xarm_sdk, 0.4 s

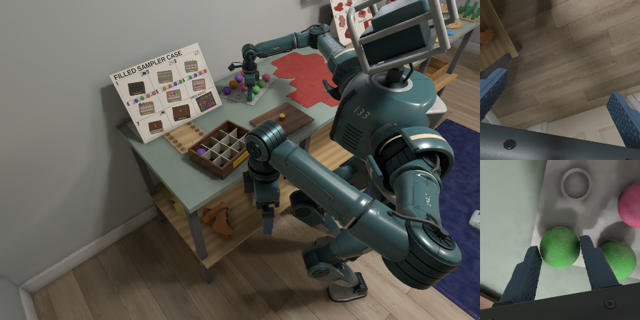R 364 -558 41, 0 -1 -100, -7 -100 1, 43. L 408 274 268, 0 0 -100, 0 100 0, 110. Base. Camera 473 682 842, -2 -70 -71, -100 7 -4
right.set_servo_cartesian([363.6, -558.1, 41.1, 179.4, -0.2, -4.0])
right.set_gripper_position(334)
left.set_servo_cartesian([408.4, 273.7, 268.1, -179.8, -0.2, -180.0])
left.set_gripper_position(850)
base.move(0.0, 0.0, 0.0)

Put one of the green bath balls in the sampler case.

right.set_servo_cartesian([363.6, -557.1, 60.9, 179.4, -0.2, -4.0])
right.set_gripper_position(289)
base.move(0.2, 0.1, 0.0)
